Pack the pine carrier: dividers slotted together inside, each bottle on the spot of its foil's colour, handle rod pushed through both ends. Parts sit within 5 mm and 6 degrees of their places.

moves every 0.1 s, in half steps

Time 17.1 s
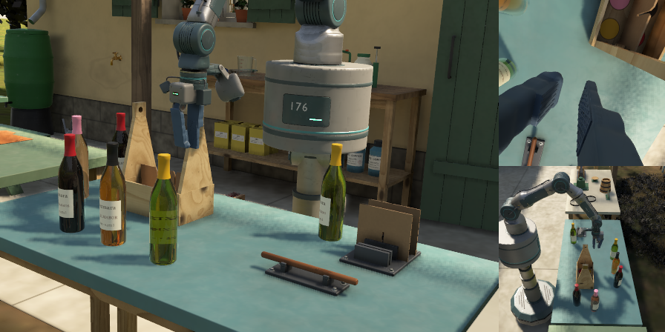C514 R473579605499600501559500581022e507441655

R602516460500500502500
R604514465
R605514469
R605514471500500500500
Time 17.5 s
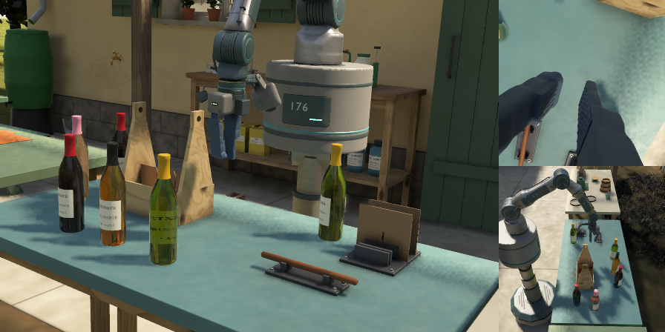C514 R495583597497600501559501581022e519441648

R607514473
R607512473500498500500
R607512475
R607512477500500500500
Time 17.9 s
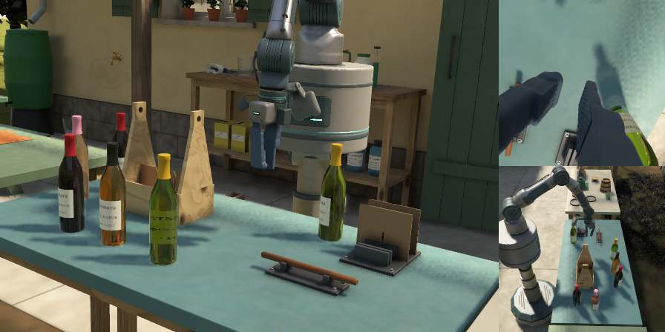C514 R518586591496600502558501581022e533442642

R607512477500500502500
R607510475
R607510473500500500500
R605510473
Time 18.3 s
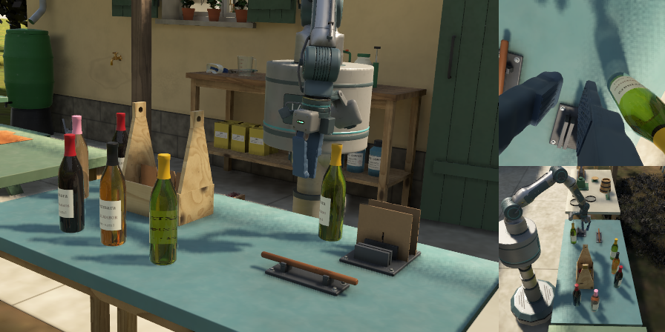C514 R542589584495600503559501581022e548445637

R605512475502500500500
R603510473
R603512473
R603510471500500500500
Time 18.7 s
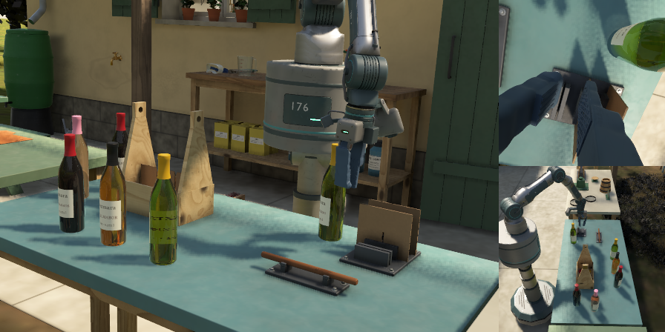C514 R565592578494600504559500581022e563451634

R603510471
R603512469
R597512468500500500500
R577508475
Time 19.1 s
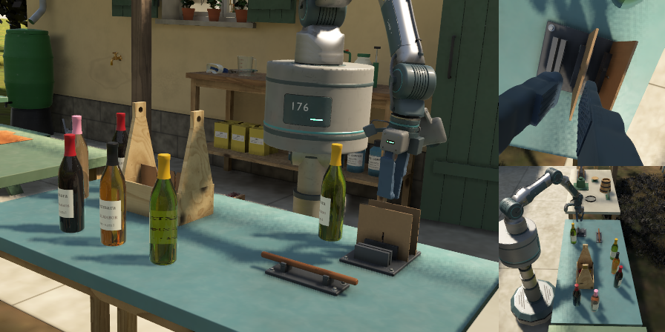C514 R587595571493600505559500581022e577461633

R553504482
R524500491
R506498498
hold
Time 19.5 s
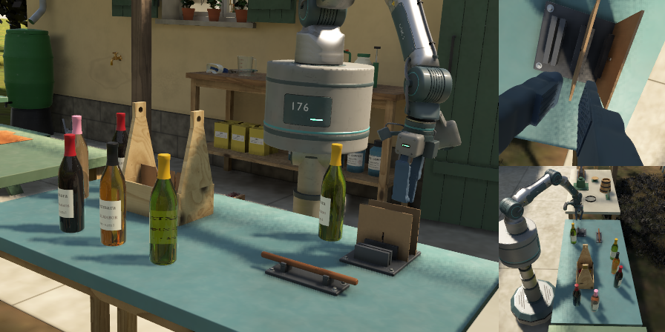C514 R592596569493600505559500581022e581465632

hold
hold
R498498504
R496496504
R494496504
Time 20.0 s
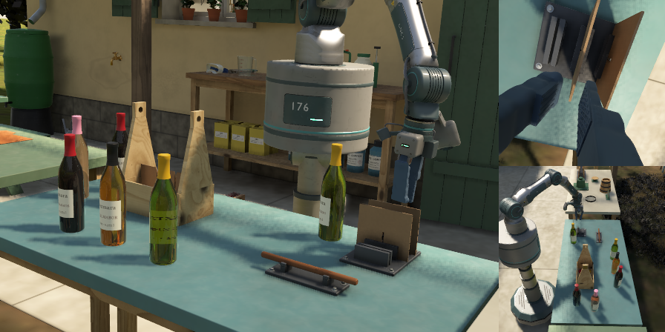C514 R592596569494600504559500581022e581464632

R496496504
hold
hold
R498516502
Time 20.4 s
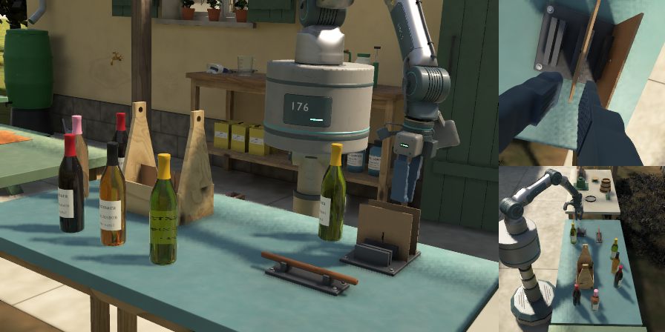C514 R592596569494600504559500581022e581464632

R498538500
R496554498
R496554496
R496542498
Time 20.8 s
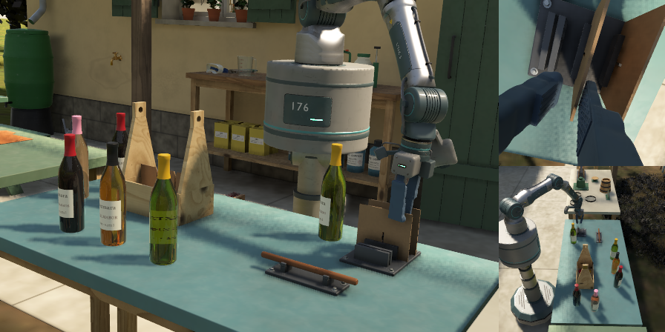C514 R591608568493600505559500581022e581474630

R496524500
R496508500
R498500502
hold
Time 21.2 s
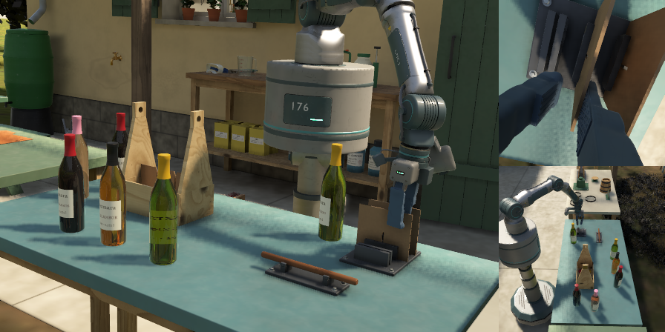C514 R591610567494600505559500581022e581477630

R500496502500500500478
hold
hold
hold
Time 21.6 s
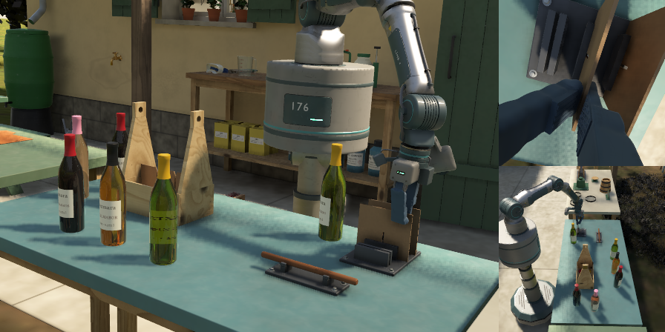C514 R591610567493600505559500581002e581478630

hold
hold
R498476504
R498452504
R490428506
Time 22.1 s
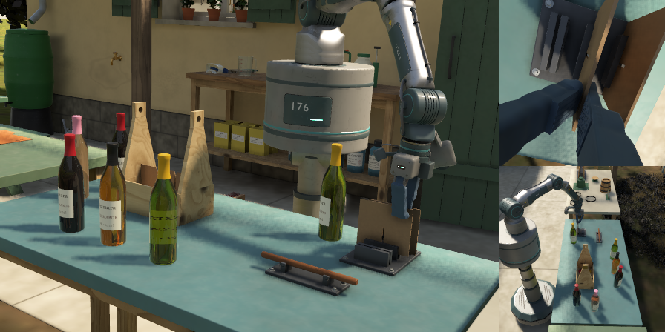C514 R591607567494600504559500581002e580473630

R478420509
R451422516
R425432523
R407448526
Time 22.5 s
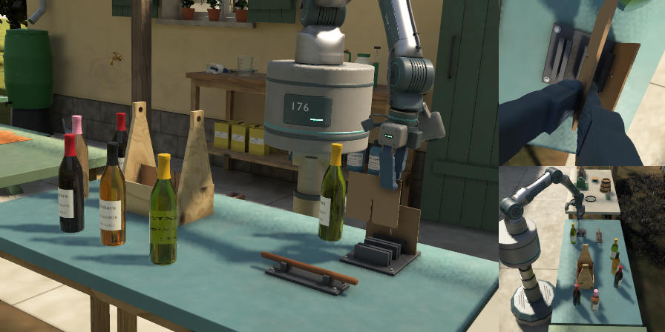C514 R581590570494600504559501581002e574457633

R401460526
R397468523502504502500
R395472521500512502500
R393476521500520502500
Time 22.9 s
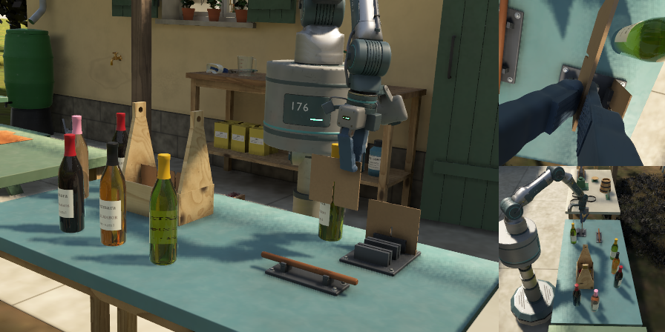C514 R559583575494600504562500579002e561447636

R393478519500528500500
R393478517500532500500
R393478517500532502500
R395478515502532502500
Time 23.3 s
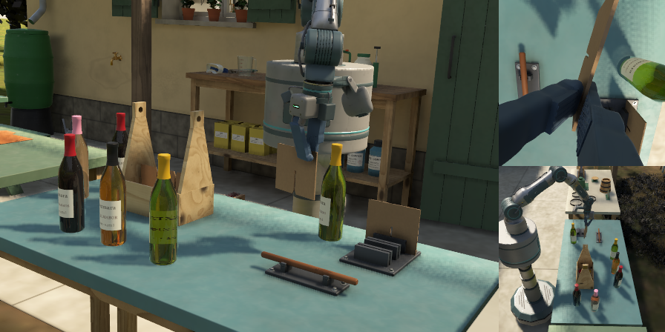C514 R538580578495600506576500565002e547443638

R395478513502532500500
R393480513500532500500
R391478513500532502500
R393476513500532502500
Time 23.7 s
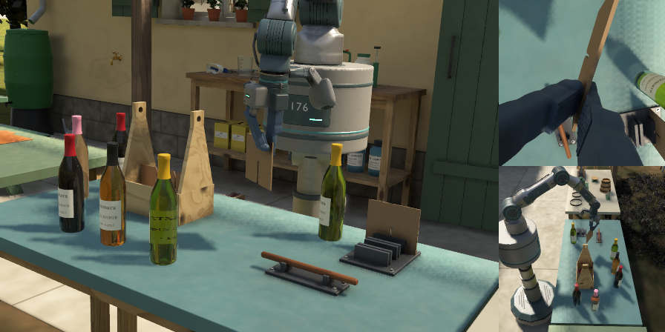C514 R515575581497600507589499545002e533443641

R395476511500532502500
R395478511500532502500
R395478513500532502500
R395476515500532502500
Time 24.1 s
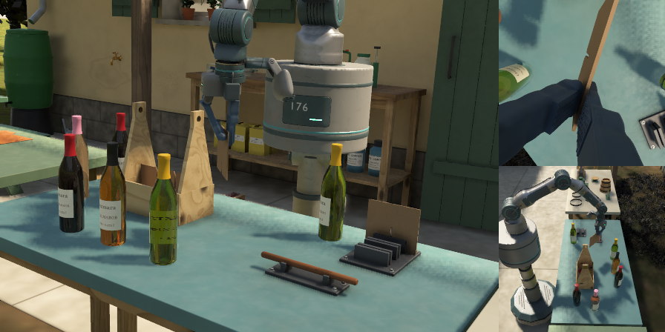C514 R489570583499600508598500518002e520445645

R397476517500532502500
R399476524500532502500
R401478532500532502500
R406484546500530500500
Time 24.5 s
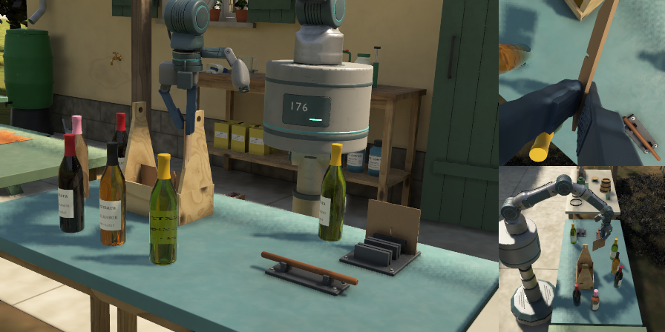C514 R466566588500600508600500494001e509448650

R415492560500530500500
R435504577500532502500
R456516592500532502500
R478528599500532502500
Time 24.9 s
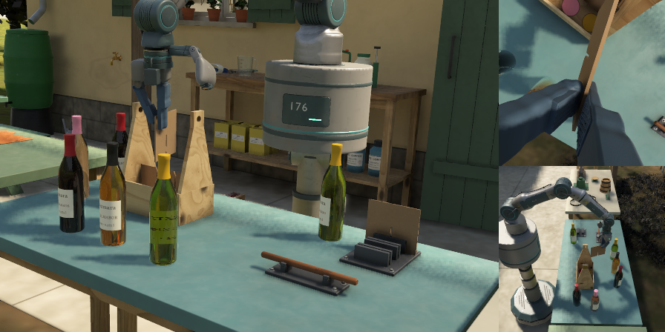C514 R451567604503600508595500470001e499446658

R492536600500532500500
R504542598500532500500
R510544593502530500500
R513536573502524500500
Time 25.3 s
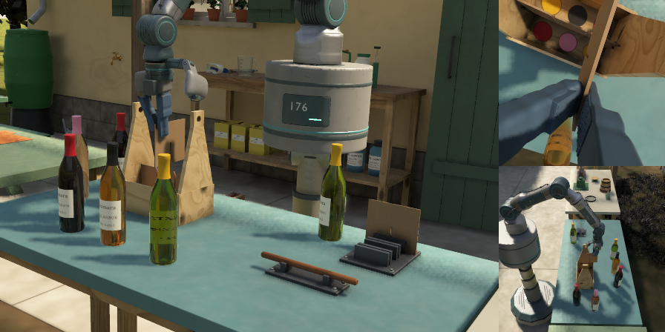C514 R450575623504600506587500451001e494441666

R512526549500516500500
R507512524500508502500
hold
R504496502
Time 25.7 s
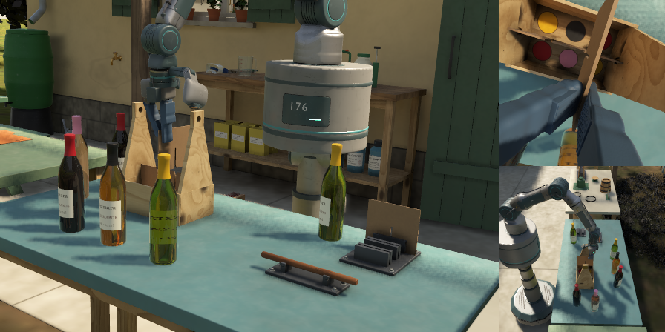C514 R451581632504600506581500442001e492441668

hold
R502498502
R502506500
R502514500
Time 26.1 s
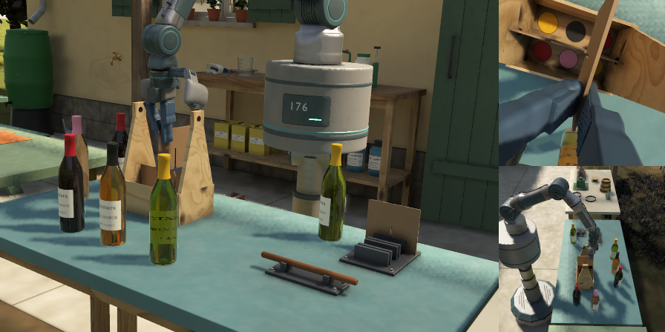C514 R451581632504600507581500442001e492442667

R502520500
R502522500
R502526500500500500500
R502530502
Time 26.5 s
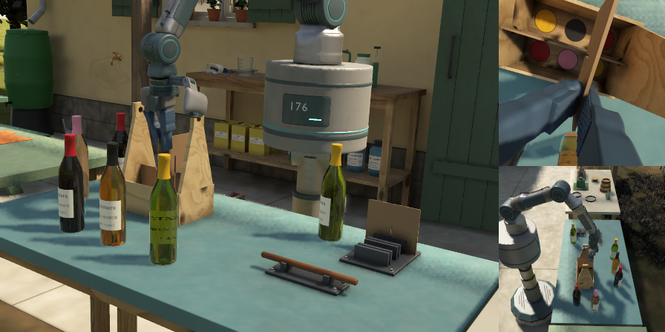C514 R451587631504600507581500442001e491446666

R504530502
R502524502
R502512502
hold
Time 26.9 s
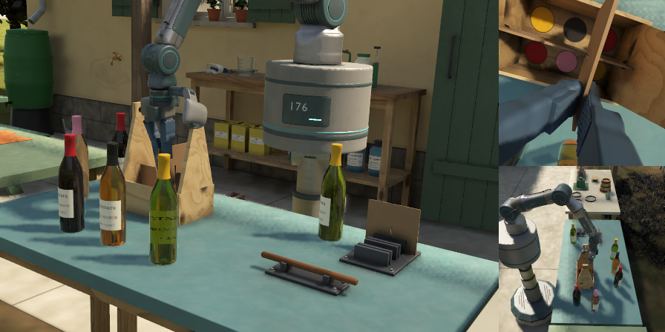C514 R451592632505600507581500442001e489450665

hold
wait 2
R504498500
R506498498
hold
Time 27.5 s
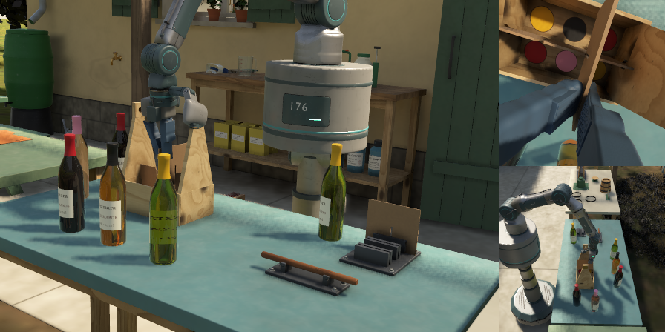C514 R451592631504600507581500442001e489450664

hold
hold
R502510502
R502528502
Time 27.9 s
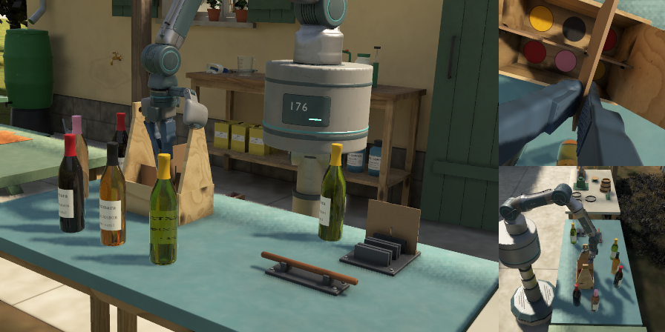C514 R451593631504600507581500442001e489451664

R504548502
R502558500
R502556500
R504548502
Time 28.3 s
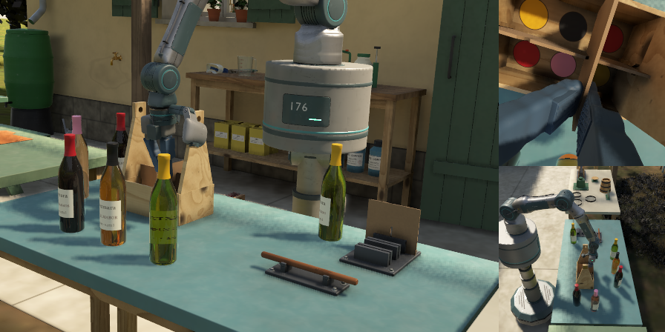C514 R451605631505600507581500442001e487461662

R504532502
R502518502
R502506502
hold
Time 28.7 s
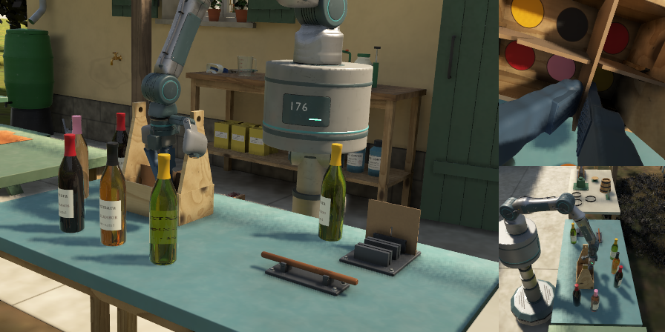C514 R452611632505600507581500442001e486465661

hold
R502500500500500500510
R502500500500500500508
hold
hold
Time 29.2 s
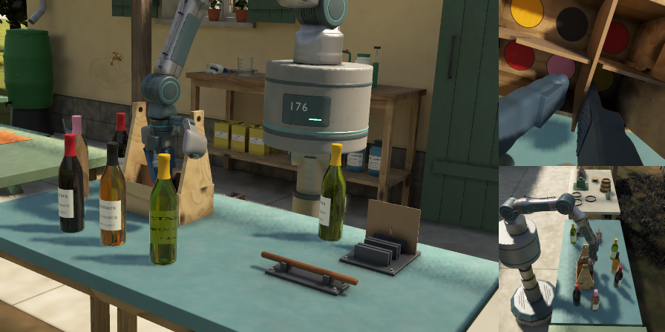C514 R451611631505600507581500442016e486465661

hold
hold
hold
hold
R504478500
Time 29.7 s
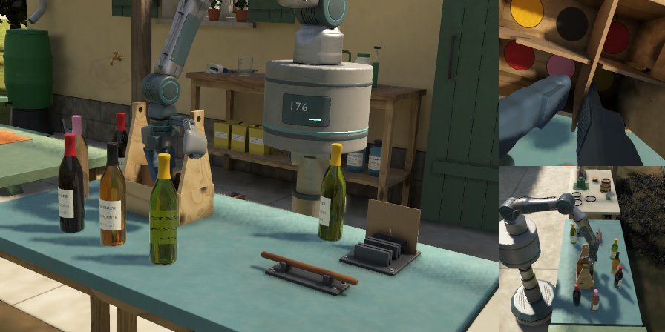C514 R452611631505600507581500442014e486465661

R506456498500500500508
R506440496
R506434492
R509422478
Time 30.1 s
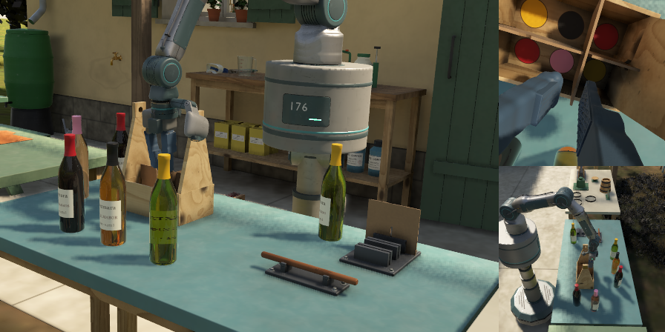C514 R452598630505600507581500442022e488456662

R518412461
R531418441500508500500
R545434428500516502500
R559456423498524502500
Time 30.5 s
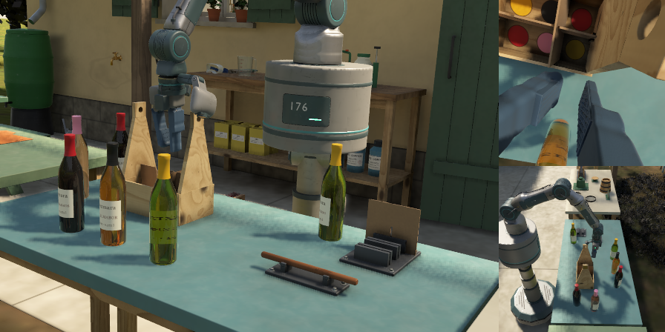C514 R460582616504600506576501435022e497446660

R571470423498530502500
R581486429498532502500
R587494436496532502500
R593502442496532502500
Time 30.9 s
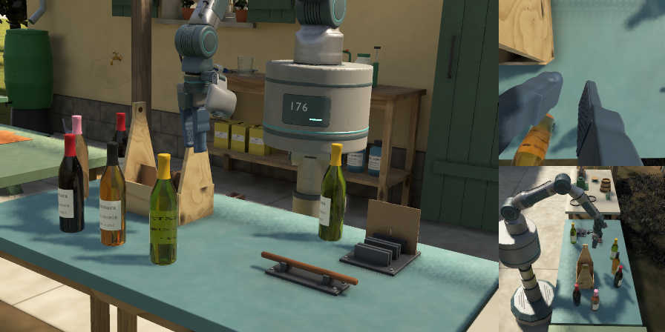C514 R477580600504600503558501419022e508444652

R596506448496532504500
R600510454498532504500
R602510458498532502500
R604512465498532502500
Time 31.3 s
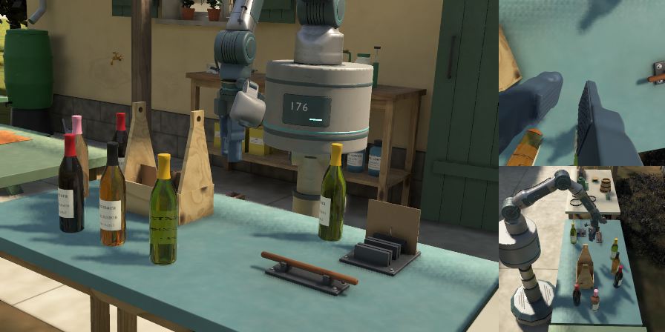C514 R499583590502600501537501407022e521444645

R603514469496532504500
R603514473498532504500
R605514475498532502500
R605514477498532502500
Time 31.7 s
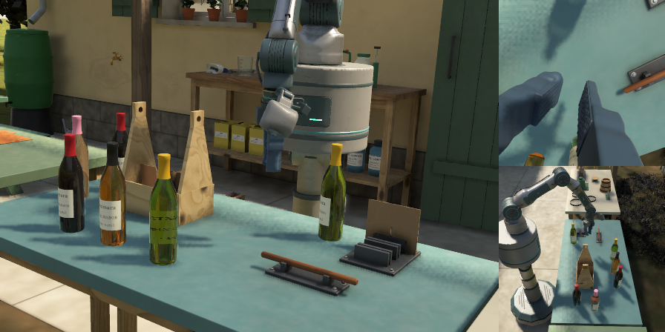C514 R519586584499600500516500401022e535445640

R605516481500532504500
R607514483500532504500
R607514485500534502500
R607512489500534502500
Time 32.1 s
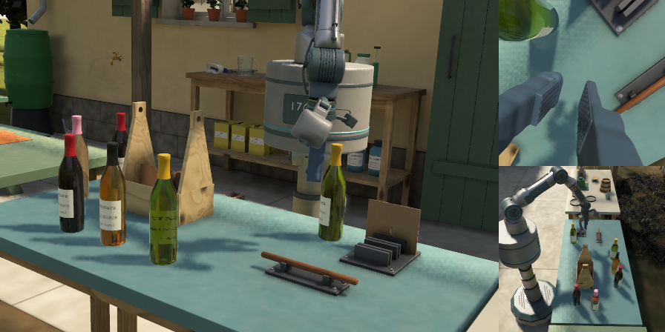C514 R545590579496600501488501401022e550448636

R607514491500532502500
R607512491500532502500
R604512493500532504500
R606510493500532504500
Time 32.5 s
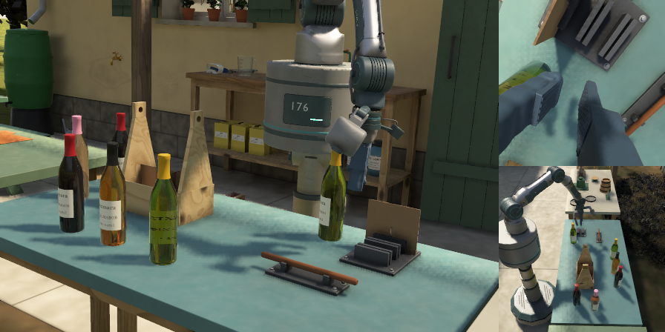C514 R569593577494600503464500407022e566452634

R606508495500532502500
R606508497500532502500
R600508496502530502500
R582506498502520500500
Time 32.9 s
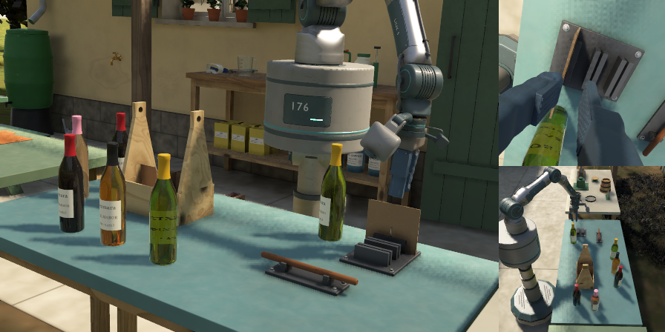C514 R591596576492600505444500417022e580459634

R556502500500510498500
R526498503
R506496502
hold
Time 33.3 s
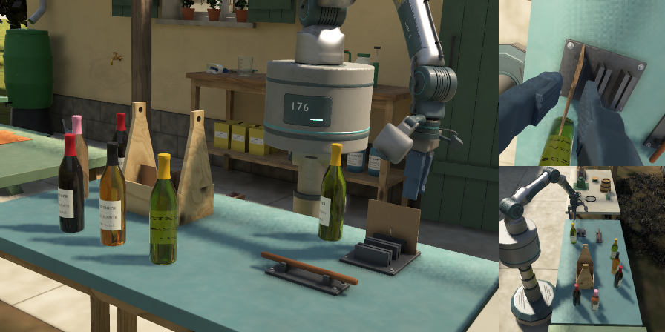C514 R597596575493600505442500419022e584461634

hold
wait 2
R496498504
hold
hold
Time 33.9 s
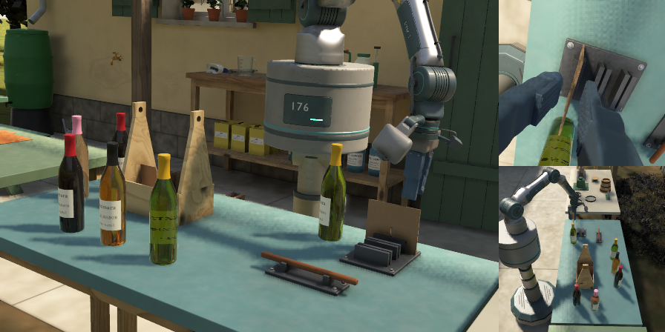C514 R597596576493600505442501419022e584461634

R498496504
hold
hold
R500516502
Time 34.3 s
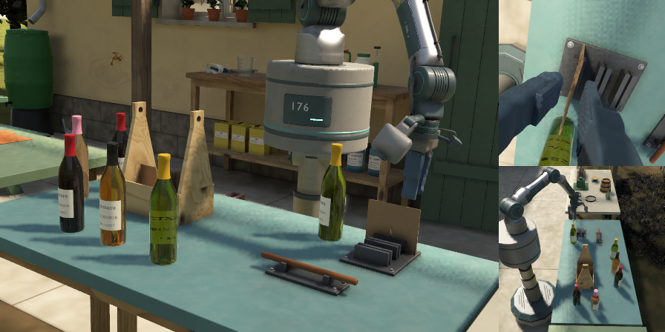C514 R596596576493600505442501419022e584461634

R502538504
R502554506
R504554506
R504542508
